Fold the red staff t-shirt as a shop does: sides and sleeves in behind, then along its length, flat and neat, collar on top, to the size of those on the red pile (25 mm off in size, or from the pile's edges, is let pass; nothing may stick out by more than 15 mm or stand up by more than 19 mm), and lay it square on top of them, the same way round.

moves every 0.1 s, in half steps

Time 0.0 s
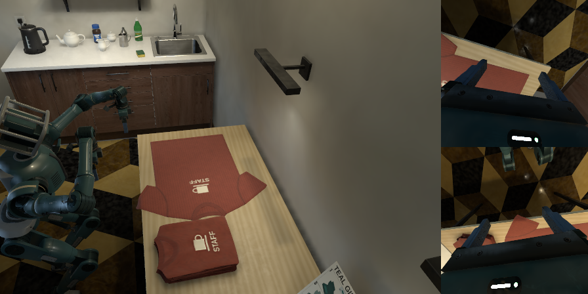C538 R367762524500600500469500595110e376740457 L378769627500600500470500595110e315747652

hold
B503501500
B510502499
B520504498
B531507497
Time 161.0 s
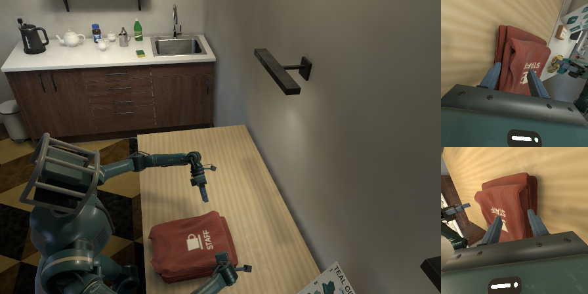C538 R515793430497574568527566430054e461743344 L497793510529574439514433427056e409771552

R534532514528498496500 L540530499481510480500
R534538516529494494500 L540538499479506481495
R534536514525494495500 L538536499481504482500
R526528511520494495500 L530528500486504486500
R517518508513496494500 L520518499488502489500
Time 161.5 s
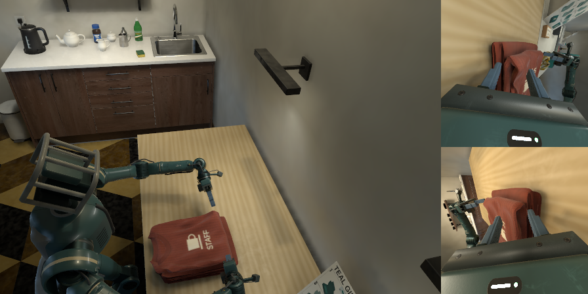C538 R525802434497555583531580448054e463756351 L507802510534556425496421439054e414777545

R509510505508500497500 L510510501
L502504500
R500500500
hold
hold
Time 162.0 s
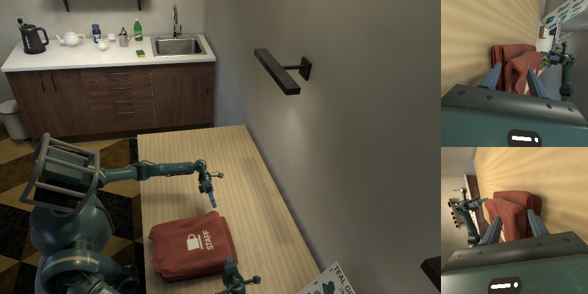C538 R526803435498553585532581451054e463759352 L509803510535553423494419441054e415778544

hold
R500504500502500500500 L502502500498500500500
R500506502504500501500 L502506498496500501500
R501510504506500503500 L501508496494500499500
R501512506506502503503 L501510496492498499503
R499516506509502505500 L503512495490496499500
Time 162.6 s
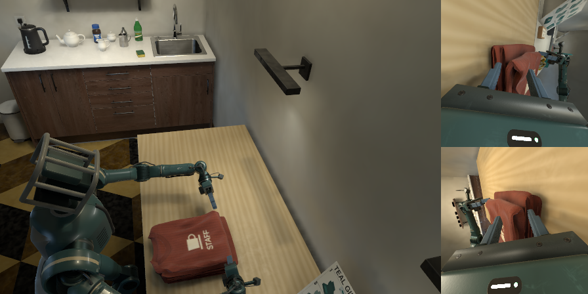C538 R526805435497549587530583454056e463761353 L509805509536550421494417445056e415780543

R499514508511504505496 L505512491488496500496
R500510512513504506500 L504508487486498500500
R498506514513502506500 L504504485486498500500
R496504517 L506504485
R496502517 L506502483
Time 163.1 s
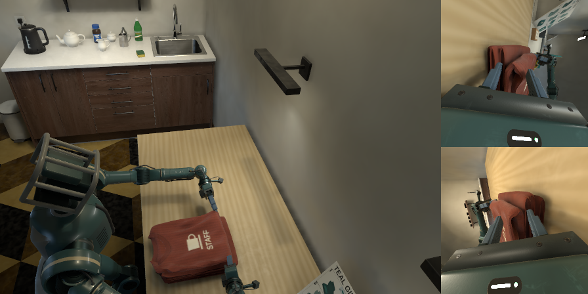C538 R525807438497541591525589461052e463766355 L510807506538542417495412453052e415783540

R496500517 L504500481
R496500517 L504500481
R496498517 L504498483
R494496517 L502496484
R492494517 L500496486
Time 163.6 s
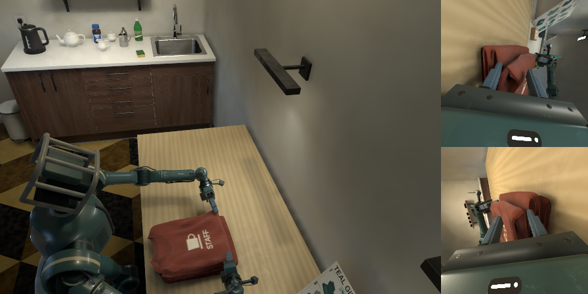C538 R525807442497541591526589461052e463766356 L511806502538541417495412454052e416783539

R492494517 L502496484498500500500
R491494521 L503496479
R489494526 L503496477
R489494526 L503496475
R487496526506498501500 L502496473
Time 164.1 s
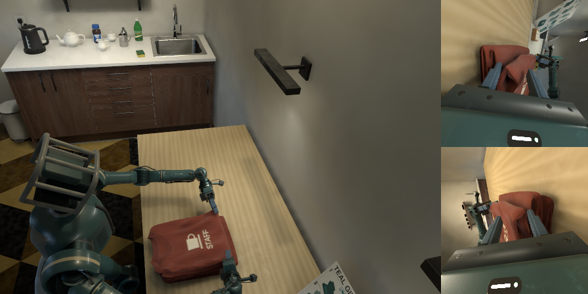C538 R524806444498543590526587459053e463764355 L511806501539543419497412452053e415783539

hold
hold
hold
hold
hold
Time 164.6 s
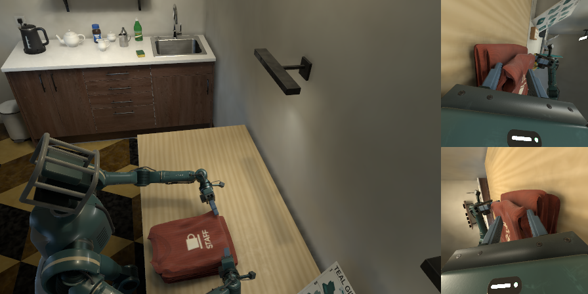C538 R523806446498541591526588461051e463765356 L511806497538542417496412453052e416784538

hold
hold
hold
hold
hold
hold
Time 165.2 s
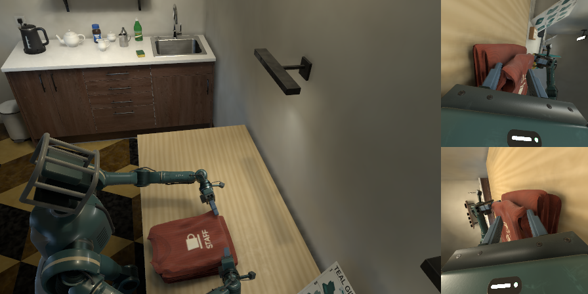C538 R523806447497540591526589462052e463765356 L511806497538541417495411454052e416784538

R502500500 L501500504
R501500496 L499500508
R503500492 L497500510
R504502487 L498500512
R506502485 L497500510
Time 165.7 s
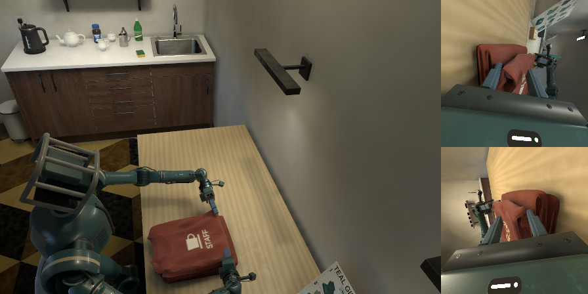C538 R523806445497540592526589462051e463765356 L511806499538541417495411454052e415784539

R506502483498500502500 L499498508
R506502483497500505500
R506500485497502505500 L500496500
R504502485495502505500
R504504485493502505505 L500496498
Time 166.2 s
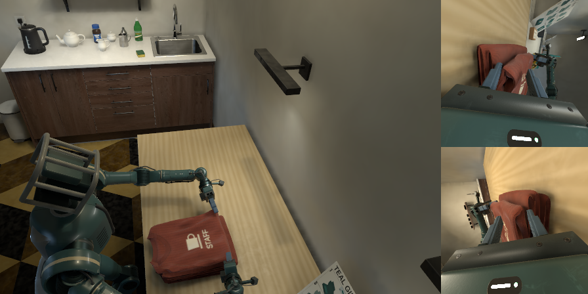C538 R524806441497543590522588459052e463765355 L511805500538541417495411454052e415783539

R503506490491502507500 L499498496
R501510492487502510503 L499498492
R497512496487502510500 L499500490
R498510500489502508500e505484505 L500500488
R496508503493500505500e505486505 L501500490
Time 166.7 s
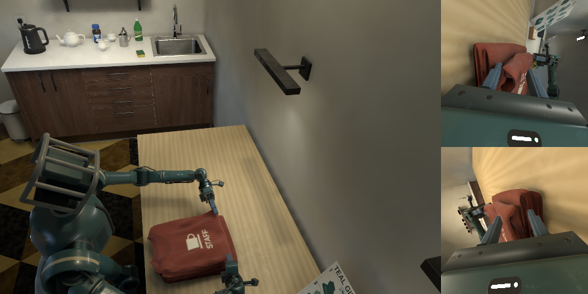C538 R524809439495551586514585450055e464762356 L511805498538541417495411454052e415784539

R498504502496500503500 L501500492
R498504500
hold
hold
hold
R498498498498500502505
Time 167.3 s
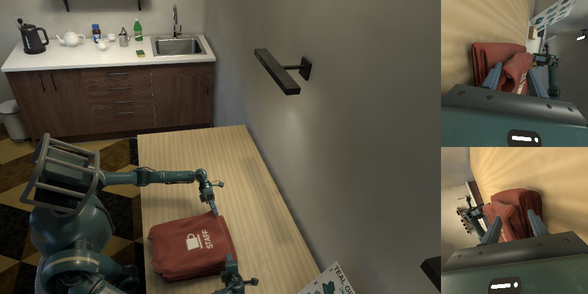C538 R524810440494552585514585449055e465761356 L511805497538541417495411454052e415784539

R493498495499498504504
R489496493499498506500
R487498494499498508500
R487496494499496508500
R485498494499496508500
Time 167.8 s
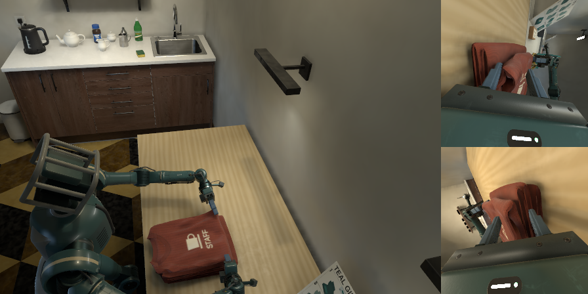C538 R521809438490553584510585448059e464760355 L511805497538541417495411454052e415784539

R485498494499498506505
R483500494
R483500494
R483502496
R484502498
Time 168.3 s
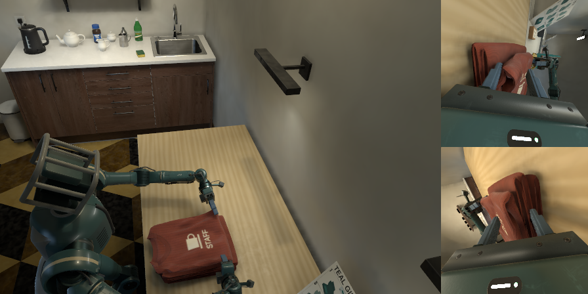C538 R517809437488553584508585448064e463759351 L511805497538541417495411454052e415784539

R484502498
R484500498
R486500500500500500503
R487500506
R489500512500500500494
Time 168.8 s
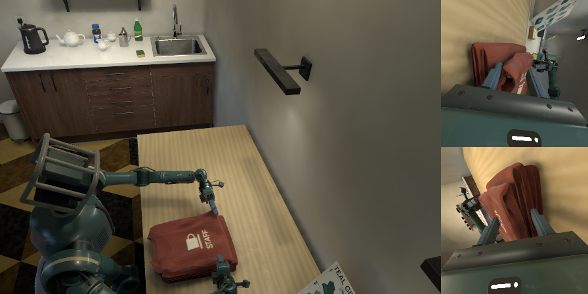C538 R513809437487553584508585448067e462759348 L511805497538541417495411454052e415784539

R494500515
R494498517
R494498515
R494498515
R496494513
